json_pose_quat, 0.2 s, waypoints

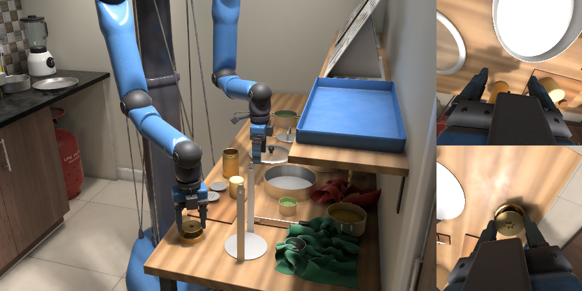R 509 -198 43, 0 0 -100, -33 -94 0, 57. L 345 167 105, 1 0 -100, 67 -74 0, 85. Base. Camera 1414 -647 740, -78 47 -41, 53 85 -2
{"right": {"position": [0.509, -0.198, 0.043], "rotation": [0.002, 0.986, -0.168, 0.000], "gripper": 0.057}, "left": {"position": [0.345, 0.167, 0.105], "rotation": [0.000, 0.933, 0.360, 0.003], "gripper": 0.085}, "base": [0.000, 0.000, 0.000]}

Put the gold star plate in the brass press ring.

{"right": {"position": [0.508, -0.199, 0.038], "rotation": [0.000, 0.986, -0.168, -0.002], "gripper": 0.048}, "left": {"position": [0.344, 0.167, 0.105]}, "base": [0.000, 0.000, -0.001]}
